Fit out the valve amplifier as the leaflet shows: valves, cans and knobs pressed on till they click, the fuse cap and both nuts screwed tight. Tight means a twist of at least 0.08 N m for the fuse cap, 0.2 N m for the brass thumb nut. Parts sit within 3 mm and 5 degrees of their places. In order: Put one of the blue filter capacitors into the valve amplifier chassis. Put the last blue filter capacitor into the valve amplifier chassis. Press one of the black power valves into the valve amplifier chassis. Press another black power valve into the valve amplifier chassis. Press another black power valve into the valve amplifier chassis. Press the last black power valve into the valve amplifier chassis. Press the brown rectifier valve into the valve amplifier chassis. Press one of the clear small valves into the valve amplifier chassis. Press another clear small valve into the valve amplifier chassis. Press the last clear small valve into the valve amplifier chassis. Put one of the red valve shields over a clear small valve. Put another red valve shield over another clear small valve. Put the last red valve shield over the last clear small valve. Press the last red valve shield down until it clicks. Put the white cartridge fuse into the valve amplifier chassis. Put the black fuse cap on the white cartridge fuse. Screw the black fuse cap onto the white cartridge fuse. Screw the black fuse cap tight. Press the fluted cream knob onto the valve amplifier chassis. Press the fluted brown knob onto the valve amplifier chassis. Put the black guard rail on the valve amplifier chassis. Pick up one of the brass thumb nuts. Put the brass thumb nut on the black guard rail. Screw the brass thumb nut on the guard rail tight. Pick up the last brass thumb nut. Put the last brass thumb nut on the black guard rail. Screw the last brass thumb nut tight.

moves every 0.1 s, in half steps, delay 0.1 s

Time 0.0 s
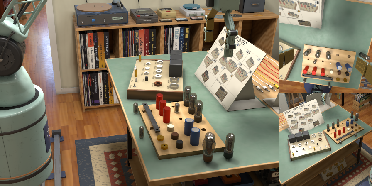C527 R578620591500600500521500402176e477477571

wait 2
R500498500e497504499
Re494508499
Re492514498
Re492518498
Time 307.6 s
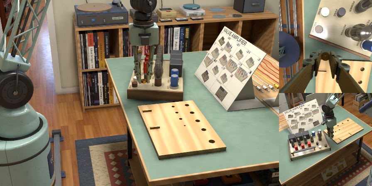C527 R505667632501600498598500519025e440493591

R484484592507464503500
R484486592506464501500
R483486593504464502500
R483486598504468502500
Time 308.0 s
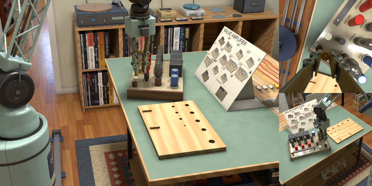C527 R501663652501600498590500544025e437495600

R484488599504472502500
R484492592503482501500
R487496578503492501500
R491502552
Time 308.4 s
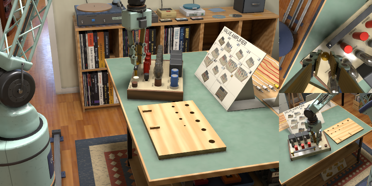C527 R498661670501600498583501556025e437497607

R495508529
R499506513506500501500
hold
hold
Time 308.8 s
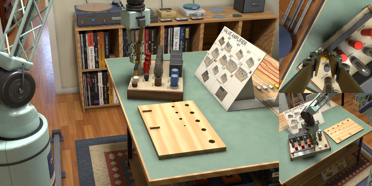C527 R497662676500600500582500557025e437499611

hold
R500506500
R500514500
R498520501
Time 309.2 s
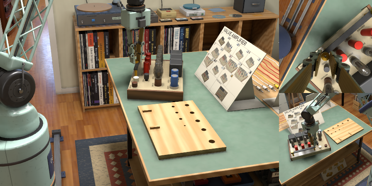C527 R497664675500600500582500557025e438499612

R498520501
R500518500
R500514500
R500512500
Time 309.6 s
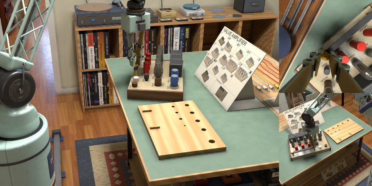C527 R497668675500600500582500557025e439501614

R500510500
hold
hold
R501502502502534499500
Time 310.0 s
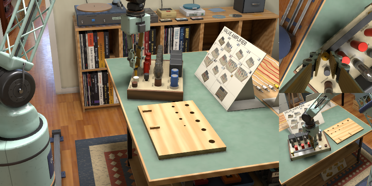C527 R497669675500600500582500557025e440501614

R503502501500570500500
R503502501500582500500
R503502501502582499500
R503502501500584500500
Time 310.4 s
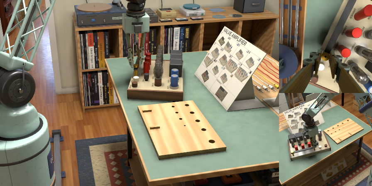C527 R497669675500600500600500504025e440501614

R503502501500584500500
R502502499499582498500
R502502499500582500500
R502502499500582500500
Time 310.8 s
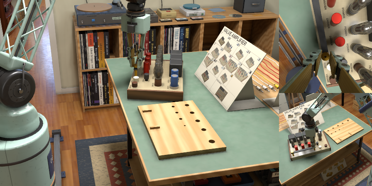C527 R497669675500600500588500452025e440501614

R502502499499582498500
R500500500499584498500
R500500500500584500500
R502500499500582500500
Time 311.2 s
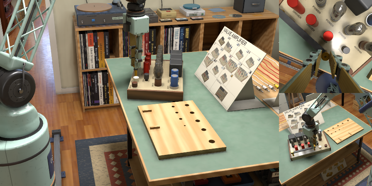C527 R497669675500600500542500409025e440501614

R502500499500580500500
R500500500500580500500
R500500500500582500500
R500500500500582500500
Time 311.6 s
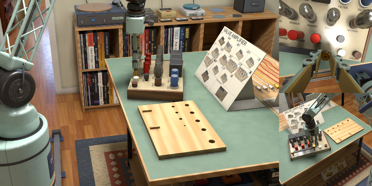C527 R497669675500600500474500403025e440501614

R500500500500582500500
R500500500500582500500
R500500500500582500500
R500500500500582500500
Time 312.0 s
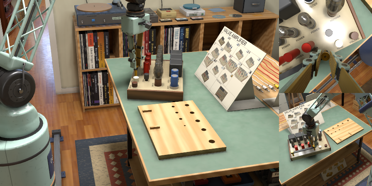C527 R497669675500600500423500436025e440501614

R500500500500582500500
R500500500500582500500
R500500500500582500500
R500500500500582500500
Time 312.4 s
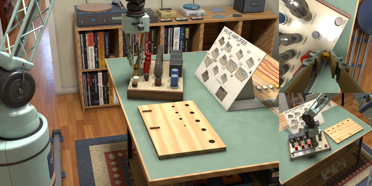C527 R497669675500600500400500493025e439501614

R500500500500582500500
R501500502500582500500
R501500502500564500500
R501500502500530500500
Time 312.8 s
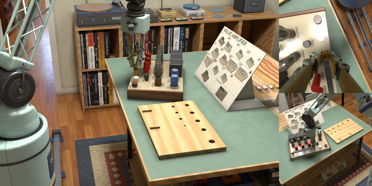C527 R497669675500600499411500545025e440501614

hold
hold
R501500502500500500510
R501500502500500500509
hold
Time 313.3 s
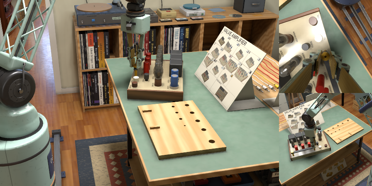C527 R497669675500600499414500552025e440501614

hold
R500500500500494500500
R500500500501466502500
R500500500501436502500
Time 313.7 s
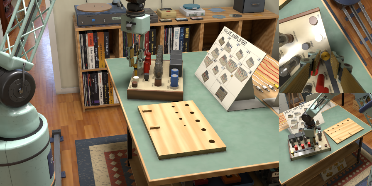C527 R497669675500600499412500548034e440501614

R500500500502420499500
R500500500502418499500
R500500500500420500500
R500500500500420500500
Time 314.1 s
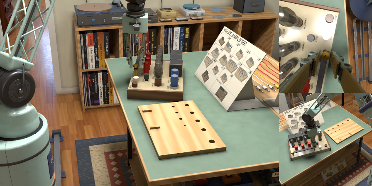C527 R497669675500600500400500491034e440501614

R500500500500420500500
R500500500500420500500
R500500500500418500500
R500498500500418500500
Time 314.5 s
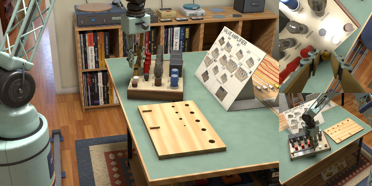C527 R497669675500600500424500435034e440501614

R500500500500420500500
R500502500500420500500
R500500500500420500500
R500500500500420500500
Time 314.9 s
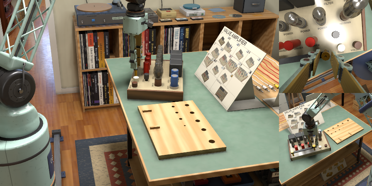C527 R497669675500600500475500403034e440501614

R500500500500420500500
R500500500500420500500
R500500500500420500500
R500500500500420500500
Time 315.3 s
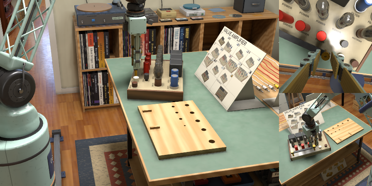C527 R497669675500600500535500406034e440501614

R500500500500420500500
R500500500500420500500
R500500500500420500500
R500500500500420500500
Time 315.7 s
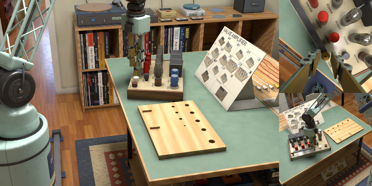C527 R497669675500600500582500443034e440501614

R500500500500420500500
R500500500500420500500
R500500500500420500500
R500500500500420500500
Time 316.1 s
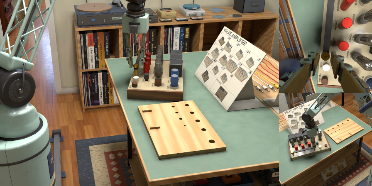C527 R497669675500600500600500500034e440501614

R500500500500420500500
R500500500500420500500
R500500500500418500500
R500500500500420500500
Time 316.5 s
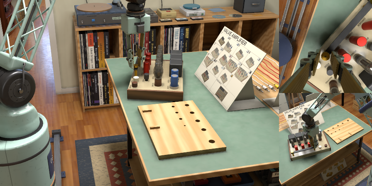C527 R497669675500600500586500551034e440501614

R500500500500420500500
R500500500500420500500
R500500500500420500500
R500500500500420500500
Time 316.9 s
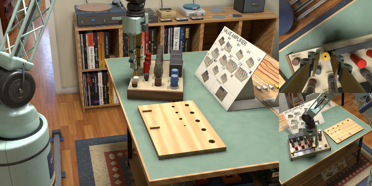C527 R497669675500600500534500594034e440501614

R500500500500420500500
R502500499501420502500
R502500499501420502500
R501500502500430500500
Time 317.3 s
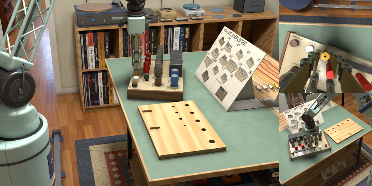C527 R497669675500600500481500598034e440501614

R498500501500460500500
R500500500500488500500
hold
R500500500500502500466
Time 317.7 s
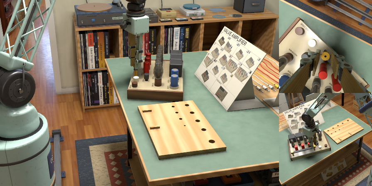C527 R497669675500600500450500587034e440501614

R500500500
hold
hold
hold
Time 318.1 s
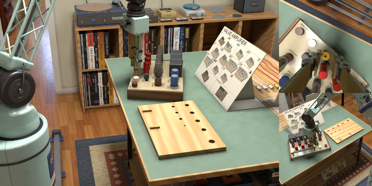C527 R497669675500600500451500587026e440501614

hold
R500500500500510500500
R500500500500540500500
R500498500500568500500
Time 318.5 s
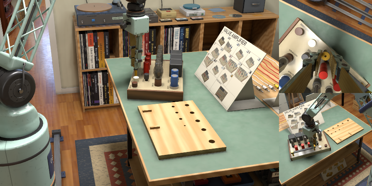C527 R497669675500600500457500590025e440501614

R500498500500578500500
R500498500500580500500
R500498500500580500500
R500498500500580500500
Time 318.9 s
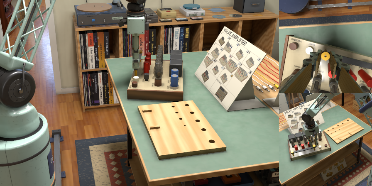C527 R497669675500600500506500600025e440501614

R500498500499580498500
R500498500499580498500
R500498500500580500500
R500498500501580502500
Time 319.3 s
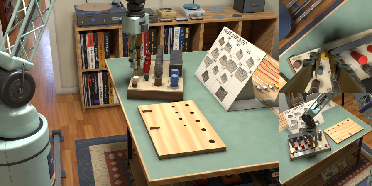C527 R497669675500600499562500578025e440501614

R501498502500582500500
R501498502500582500500
R501498502500580500500
R501498502500580500500
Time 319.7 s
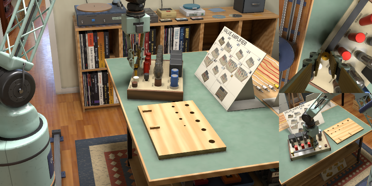C527 R497669675500600499596500528025e440501614

R501498502500580500500
R501498502500580500500
R501498502500580500500
R501498502500580500500
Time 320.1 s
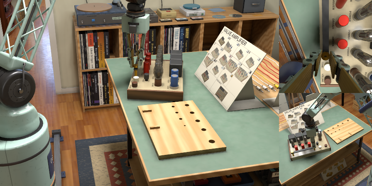C527 R497669675500600500592500461025e440501614

R501498502500580500500
R501498502500580500500
R501498502500580500500
R501498502499580498500
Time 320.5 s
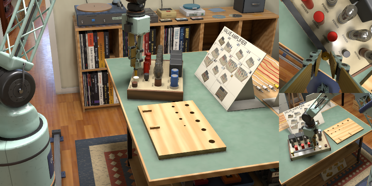C527 R497669675499600500553500415025e440501614

R501498502499582498500
R501498502500580500500
R501498502500580500500
R501498502500580500500
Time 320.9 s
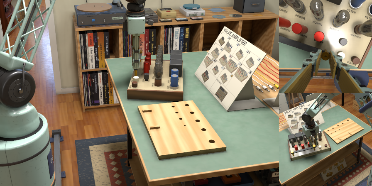C527 R497669675500600500495500400025e440501614

R501498502500582500500
R500498500500580500500
R500498500500580500500
R500498500500580500500
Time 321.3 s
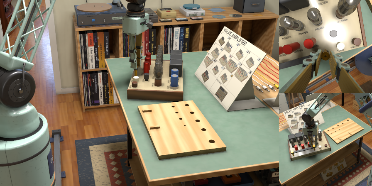C527 R497669675500600500445500417025e440501614

R500498500499580498500
R500498500500580500500
R500498500500580500500
R500498500500582500500
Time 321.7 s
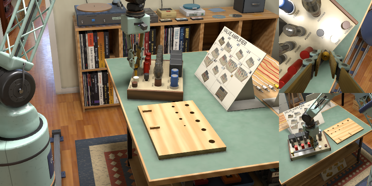C527 R497669675500600500405500470025e440501614

R500498500500582500500
R500498500500580500500
R500498500500580500500
R500498500500564500500
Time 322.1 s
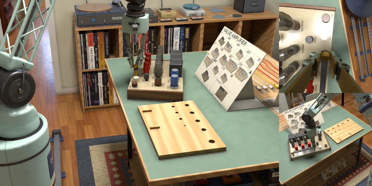C527 R497669675500600500405500531025e440501614

R500498500500532500500
hold
hold
R500498500500500500500
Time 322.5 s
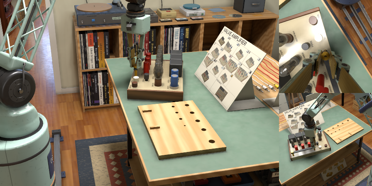C527 R497669675500600500414500551025e440501614

hold
R500498500500500500510
R500498500500500500509
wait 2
R500500500500484500500
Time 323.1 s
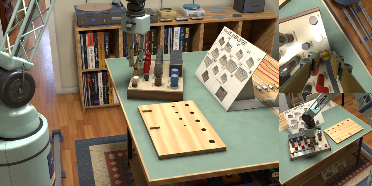C527 R497669675500600500414500551034e440501614

R500500500500454500500
R500500500500428500500
R500500500500420500500
R500500500500420500500
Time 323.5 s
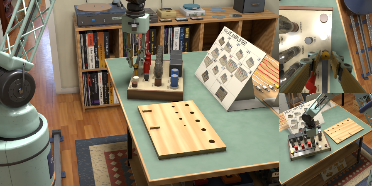C527 R497669675500600500400500508034e440501614

R500500500500420500500
R500500500500418500500
R500500500500420500500
R500500500500420500500
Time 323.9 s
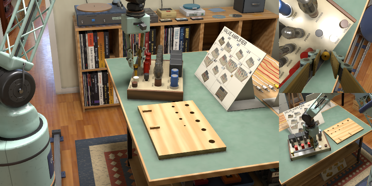C527 R497669675500600500414500449034e440501614

R500500500500420500500
R500500500500420500500
R500500500500420500500
R500500500500420500500
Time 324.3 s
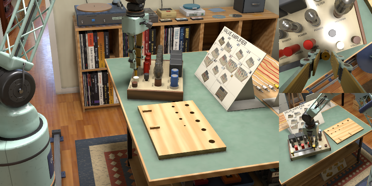C527 R497669675500600500459500409034e440501614

R500500500500420500500
R500500500500420500500
R500500500498420501500
R500500500498420501500
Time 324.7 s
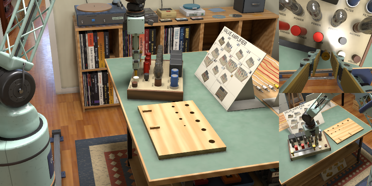C527 R497669675500600500511500401034e440501614

R500500500500420500500
R500500500500420500500
R500500500500420500500
R500502500500420500500
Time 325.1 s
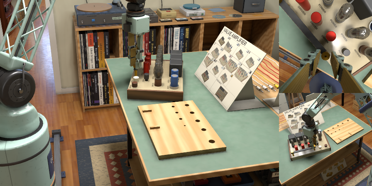C527 R497669675500600500571500430034e440501614

R502500499500420500500
R500500500500420500500
R500500500500420500500
R500500500500420500500
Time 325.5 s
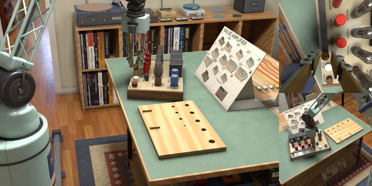C527 R497669675500600500599500484034e440501614

R500500500500420500500
R500500500500420500500
R500500500500420500500
R500500500500420500500
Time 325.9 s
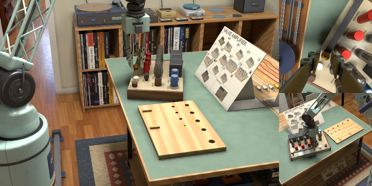C527 R497669675500600500590500543034e440501614

R500500500500420500500
R500500500500420500500
R500500500500420500500
R500500500500420500500
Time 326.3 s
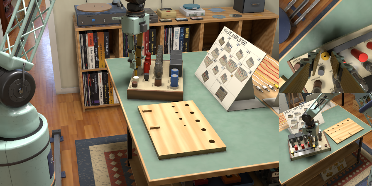C527 R497669675500600500549500587034e440501614

R500500500500420500500
R500500500500420500500
R500500500500420500500
R500500500500420500500
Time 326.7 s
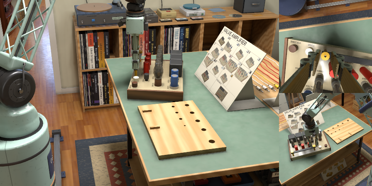C527 R497669675500600500491500600034e440501614

R500500500500420500500
R500498500500440500500
R500500500500474500500
hold
